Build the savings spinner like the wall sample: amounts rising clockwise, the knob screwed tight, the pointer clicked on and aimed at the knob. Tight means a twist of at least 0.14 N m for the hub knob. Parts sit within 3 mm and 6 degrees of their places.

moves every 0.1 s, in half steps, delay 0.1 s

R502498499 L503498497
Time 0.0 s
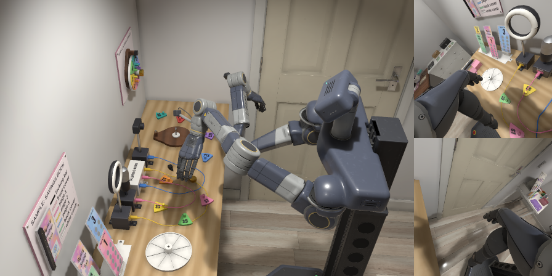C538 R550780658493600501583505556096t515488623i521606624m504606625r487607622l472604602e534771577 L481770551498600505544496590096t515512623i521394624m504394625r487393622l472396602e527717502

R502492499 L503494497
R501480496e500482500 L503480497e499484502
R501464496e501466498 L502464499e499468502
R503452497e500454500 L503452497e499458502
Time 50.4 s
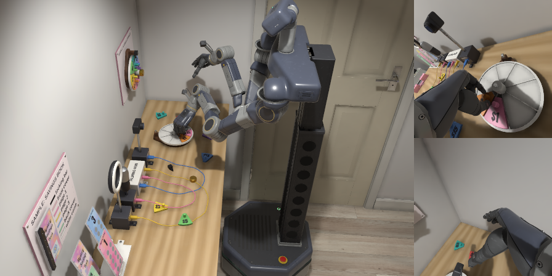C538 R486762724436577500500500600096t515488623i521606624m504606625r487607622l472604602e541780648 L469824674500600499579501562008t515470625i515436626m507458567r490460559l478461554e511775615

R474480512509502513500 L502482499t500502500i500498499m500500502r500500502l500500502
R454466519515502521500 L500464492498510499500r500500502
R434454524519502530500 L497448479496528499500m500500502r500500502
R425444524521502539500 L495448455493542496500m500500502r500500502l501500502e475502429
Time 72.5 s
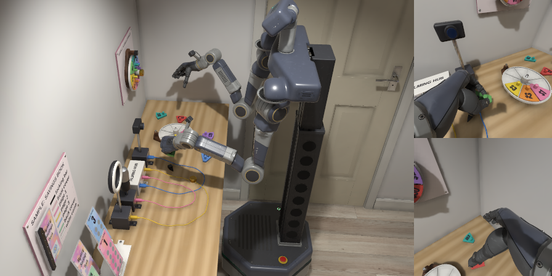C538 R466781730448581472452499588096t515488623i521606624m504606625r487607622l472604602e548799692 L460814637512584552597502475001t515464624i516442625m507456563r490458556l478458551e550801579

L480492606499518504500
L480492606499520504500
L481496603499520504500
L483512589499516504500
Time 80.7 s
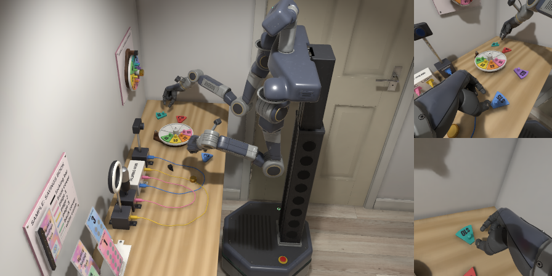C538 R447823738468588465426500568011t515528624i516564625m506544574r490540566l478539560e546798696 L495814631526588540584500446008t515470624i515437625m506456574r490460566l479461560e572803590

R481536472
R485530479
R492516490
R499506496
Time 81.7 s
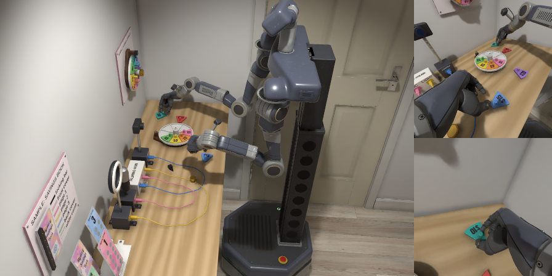C538 R442831732468588465426500568010t515528624i516564625m506544574r490540566l478539560e546798695 L495814631526588540584500446008t515470624i515437625m506456574r490460566l479461560e572803590

Ri500496500
Rt500505500i500496500
Rt500504500i500496500
R502498501500502500500t500504500i500495500
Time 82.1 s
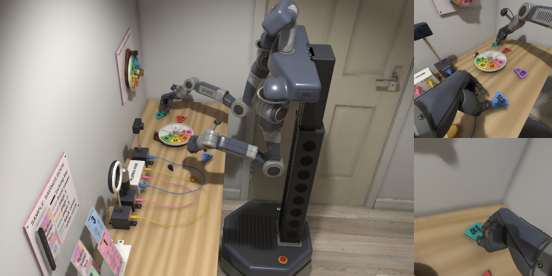C538 R442831732468588466427500568002t515535625i516560626m506544574r490540566l478539560e546798695 L495814631526588540584500446008t515470624i515437625m506456574r490460566l479461560e572803590

Rt501503499i501496499
R502496499t501508497i501493497m500500497r500500497l501500498
R502488499500498500500t501509496i502492496
R503474497t501511497i502490497m500500497r500500497l501500497
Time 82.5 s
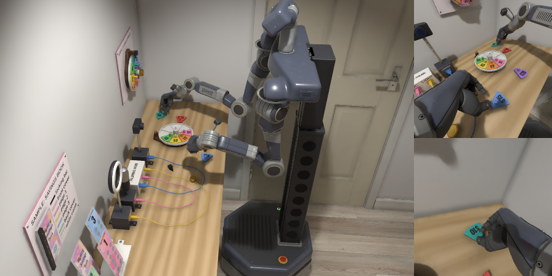C538 R442831732468588466427500569000t515536624i516558625m506544573r490540564l479540559e546798695 L495814631526588540584500446008t515470624i515437625m506456574r490460566l479461560e572803590

R503450488499502502500m500500497r500500497
R507436475499506504500m500500497r500500497l501500498
R512446445498510506500t501509497m500500497r500500497l500500498
R518464418498512506500
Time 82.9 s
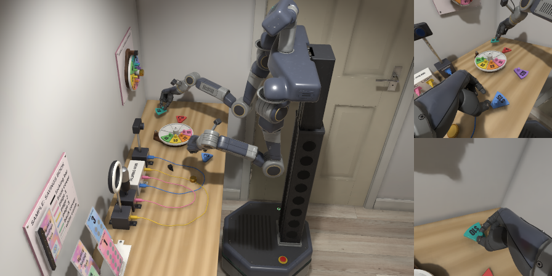C538 R443821728465587466429499571000t515536624i517558626m506544569r490540561l479540556e546799694 L495814631526588540584500446008t515470624i515437625m506456574r490460566l479461560e572803590

R519476404498512508500m500500497r500500497l500500498
R522484402498512508500
R522488402498512506500m500500497r500501498l500501498
R520488402498512506500
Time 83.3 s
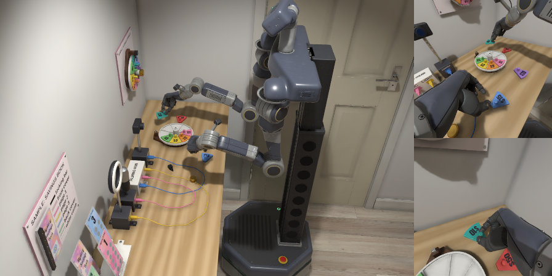C538 R447816708458585469436496577000t515536624i517558626m506544566r490540558l479540553e557801690 L495814630526588540584500446008t515470624i515437625m506456574r490460566l479461560e572803590

R520490402500510508500m500501498r499501499l500501498
R519496404500510508500
R517512420498510506500t502509497m500501498r500501499l500501499
R513528442499508504500
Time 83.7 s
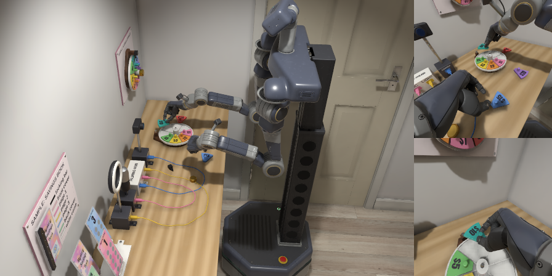C538 R450815687451583473443493582000t515536624i517558626m506545564r490541557l478541552e564803689 L495814630526588540584500446008t515470624i515437625m506456574r490460566l479461560e572803590

R508532469
R503526490r499501499
R502514501498500499500
hold
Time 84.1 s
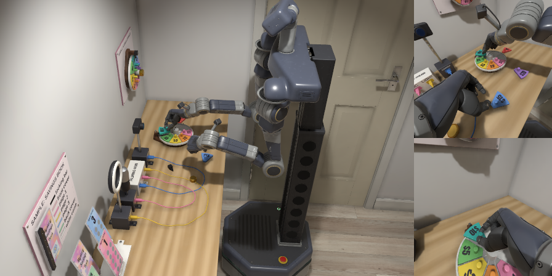C538 R451821681449582474445492583001t515536624i517558626m506545562r490542556l478542551e566803689 L495814630526588540584500446008t515470624i515437625m506456574r490460566l479461560e572803590

hold
hold
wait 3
R502502501500508500500
R504506501499516502500
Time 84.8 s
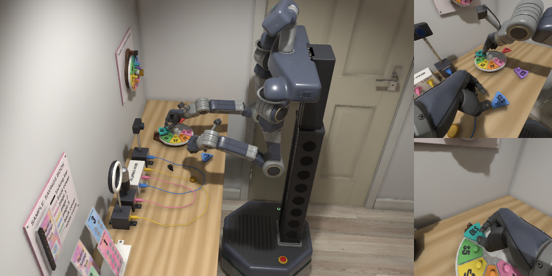C538 R451821681449582474445493583001t515536624i517558626m506545562r489542556l478542551e567803690 L495814630526588540584500446008t515470624i515437625m506456574r490460566l479461560e572803590

R504508499499516504500
R504506499499516502500
R502510501
R502512501
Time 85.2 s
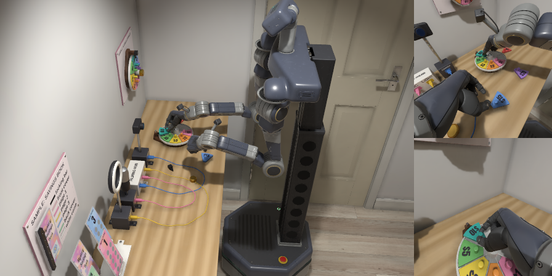C538 R452823682445581479455493589001t515536624i517558626m506545562r489542556l478542551e566803689 L495814630526588540584500446008t515470624i515437625m506456574r490460566l479461560e572803590

R504508499501500496500
R508502500500500492500
R504500499499500487500
R499500502500502485500
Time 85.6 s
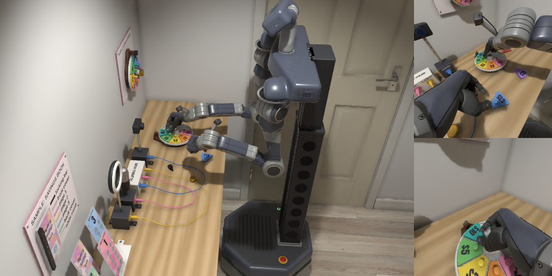C538 R452825682448583480456494590001t515536624i517558626m506545562r489542556l478542551e565803689 L495814630526588540584500446008t515470624i515437625m506456574r490460566l479461560e572803590

Rt503509498r500501500
R500500500
R502500501501500498500
hold
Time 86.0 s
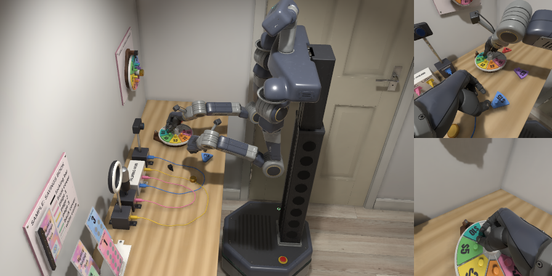C538 R452825682453586481457497590001t516536624i517558626m506545562r490543556l478542551e562802687 L494814630526588540584500446008t515470624i515437625m506456574r490460566l479461560e572803590

R500500500500500500500
hold
hold
hold
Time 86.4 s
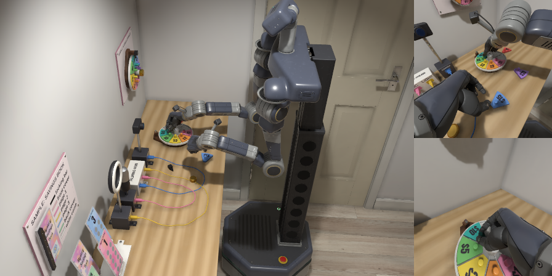C538 R452825682453586481457497590001t516536625i517558626m506545562r490543556l478542551e562802687 L495814630526588540584500446008t515470624i515437625m506456574r490460566l479461560e572803590

Rt501505499i500495499
Rt499500500i500499500
Rt500498500i500501500
Rt500497500i500503500
Rt501496500i500504500
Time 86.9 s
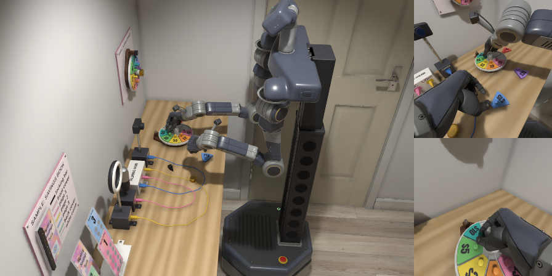C538 R452825682453586481457497590002t516535625i517559626m506545562r490543556l478542551e562802687 L495814630526588540584500446008t515470624i515437625m506456574r490460566l479461560e572803590

R502498501i500504500
Rt500498500m500500502r500500503l500500502
Ri499501500m500499506l500500503
R502496501t499499500r500498505l501498505 L502502501500502500500t500502500i500498500
